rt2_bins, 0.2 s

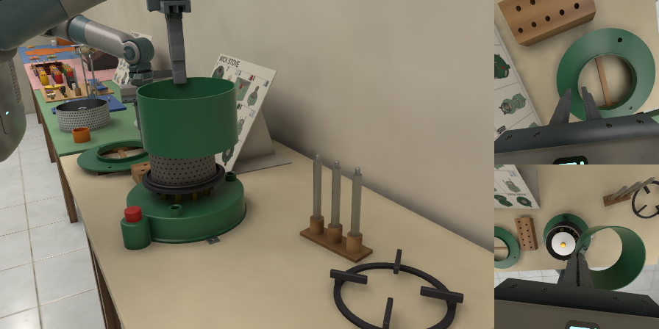R 429 -3 1118, -1 0 -100, 0 -100 0, 3. L 378 469 858, 0 0 -100, -100 0 0, 26. Base. Camera 321 -879 1274, 24 90 -37, 96 -28 -5

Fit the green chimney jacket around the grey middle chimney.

0 126 166 135 128 128 128 255 128 128 128 128 128 128 202 128 128 128
